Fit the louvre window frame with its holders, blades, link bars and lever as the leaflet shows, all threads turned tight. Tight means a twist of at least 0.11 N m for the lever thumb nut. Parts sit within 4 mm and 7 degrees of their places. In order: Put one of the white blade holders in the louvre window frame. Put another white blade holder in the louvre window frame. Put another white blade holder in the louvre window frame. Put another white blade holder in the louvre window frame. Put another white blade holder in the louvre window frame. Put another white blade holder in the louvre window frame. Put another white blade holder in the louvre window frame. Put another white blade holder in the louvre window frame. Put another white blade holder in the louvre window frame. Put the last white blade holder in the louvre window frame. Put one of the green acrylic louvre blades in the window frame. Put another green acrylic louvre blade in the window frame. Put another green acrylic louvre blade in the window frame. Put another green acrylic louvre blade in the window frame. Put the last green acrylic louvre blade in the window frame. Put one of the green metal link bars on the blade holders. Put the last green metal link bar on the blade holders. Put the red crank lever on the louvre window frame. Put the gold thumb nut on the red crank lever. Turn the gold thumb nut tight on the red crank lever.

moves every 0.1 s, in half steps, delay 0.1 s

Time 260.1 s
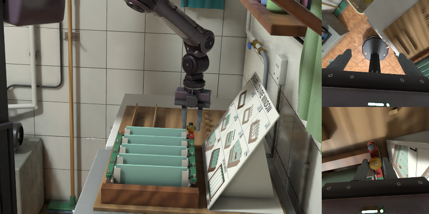C519 R533649632500600500600500492034e491536587 L468553754500600500567500426110e392477764

R498498501500398500500
R496498501500398500500
R496498501500398500500
R498496501500398500500
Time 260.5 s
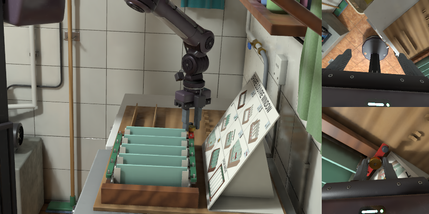C519 R533649632500600500576500565034e491537587 L468553754500600500567500426110e392477764

R498496501499398498500e505496505
R496498499501398498500
R498498501502398499500
R495500497498398501500
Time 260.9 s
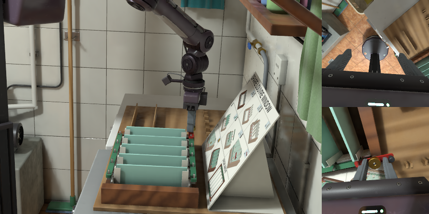C519 R533648632501600500508499600034e491535587 L468553754500600500567500426110e392476764

R498498499500398500500
R498498501500398500500
R498498501500404500466
R496498501500442500500
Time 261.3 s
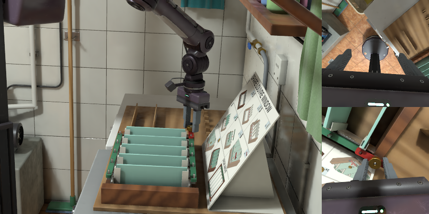C519 R533649632500600500435500576034e492536587 L468553754500600500567500426110e392476764

R496496499500480500500
hold
R498498501
hold
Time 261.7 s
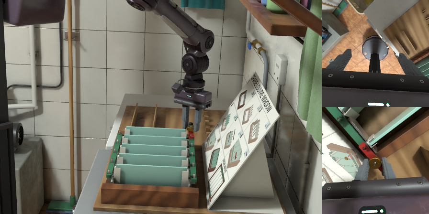C519 R533649632500600500417500556027e492535587 L468553754500600500567500426110e392476764

hold
hold
R496498501499546498500
R496498501499592498500
R496498501500606500500
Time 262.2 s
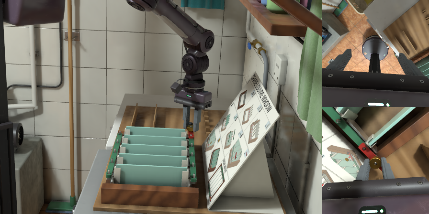C519 R533649632500600500426500568026e491536587 L468553754500600500567500426110e392476764

R496498501500606500500
R496498501500606500500
R496500501500606500500
R496500501500606500500
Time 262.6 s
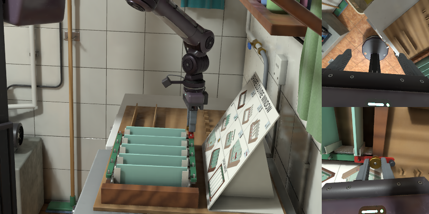C519 R533649632500600500499500600026e491536587 L468553754500600500567500426110e392476764

R496500501500606500500
R496500501500606500500
R496500501500606500500
R496500501500606500500
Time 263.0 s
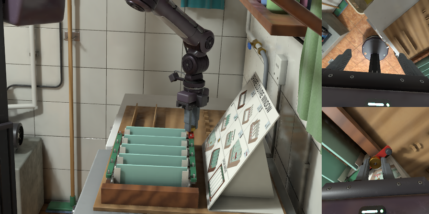C519 R533649632500600500572500569026e491536587 L467552754500600500567500426110e392476764

R496500501500606500500
R496500501500606500500
R496500501500608500500
R496500501500608500500
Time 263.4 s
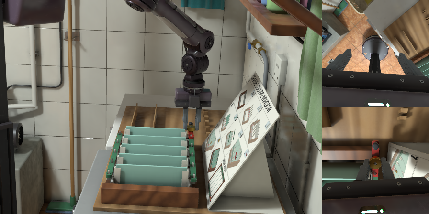C519 R533649632500600500600500495026e491536587 L468553754500600500567500426110e392476764

R496500501500606500500
R496500501500606500500
R496500501500604500500
R496500501500588500500
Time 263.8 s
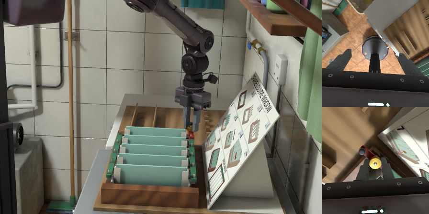C519 R533649632500600500564500424026e491536587 L468553754500600500567500426110e392476764

R498500501500570500500
R498500501500552500500
R496500501500538500500
R496500501500522500500
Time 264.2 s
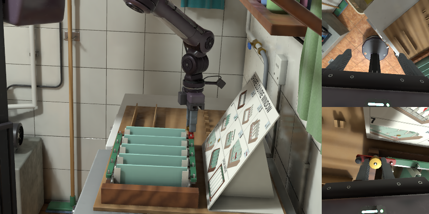C519 R533649632500600500516500401026e491537587 L467553754500600500567500426110e392476764

hold
hold
R496498501500500500500
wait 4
R496498501500516500500
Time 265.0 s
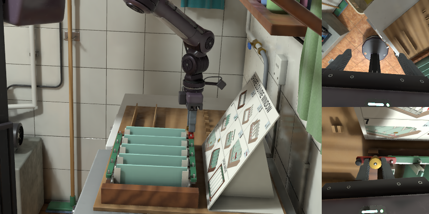C519 R533649632500600500507500400026e491537587 L468553754500600500567500426110e392476764

R496498501500528500500
R496498501500522500500
hold
hold
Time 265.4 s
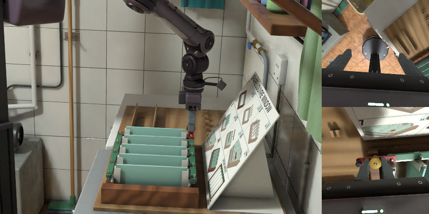C519 R533649632500600500496500400026e491537587 L468552754500600500567500426110e392476764

R498498501500504500510
R498498501500504500508
hold
hold
R498496499
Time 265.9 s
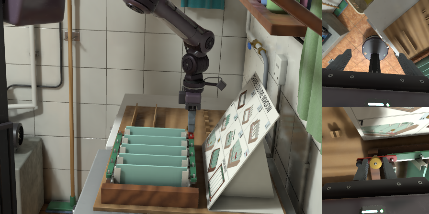C519 R533649632500600500495500400036e491537587 L467552754500600500567500426110e392476764

R498486499
R495470497
R487446499
R475426501500500500526
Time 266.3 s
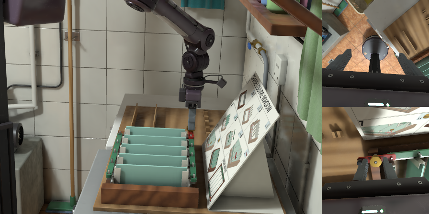C519 R533646632500600500494500400034e491535586 L468553754500600500567500426110e392476764

R449414502
R428412503
R419424501
R423440500
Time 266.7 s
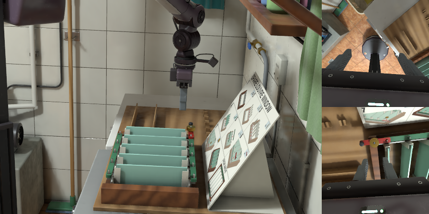C519 R523628633500600500494500400034e485520581 L468553754500600500567500426110e392476764

R442460501
R466478503
R484490502
hold
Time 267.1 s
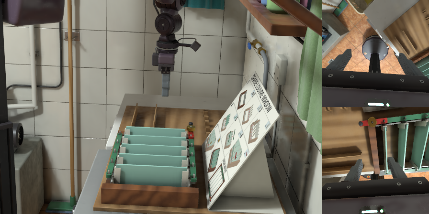C519 R511619633500600500494500400060e480510578 L467552754500600500567500426110e392477764

hold
hold
hold
R496498499
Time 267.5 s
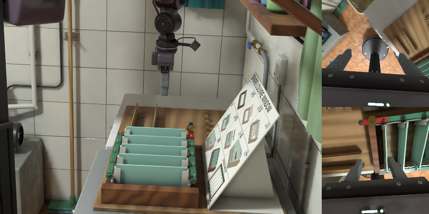C519 R510619633500600500494500400060e479510578 L468553754500600500567500426110e392477764

hold
hold
hold
hold
hold
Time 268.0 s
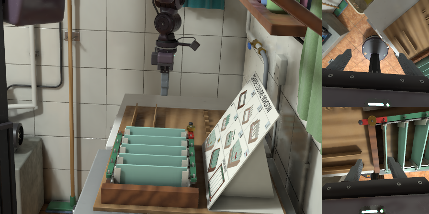C519 R510618633500600500494500400060e479509578 L468553754500600500567500426110e392476764

hold
hold
hold
hold
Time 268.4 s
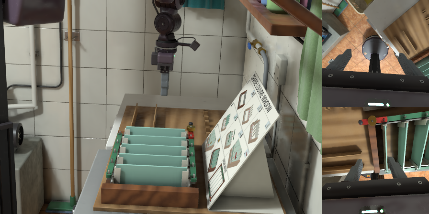C519 R510618633500600500494500400060e479509578 L467553754500600500567500426110e392476764

hold
hold
hold
hold
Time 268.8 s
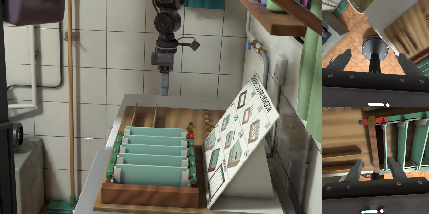C519 R510618633500600500494500400060e479509578 L468553754500600500567500426110e392476764

done
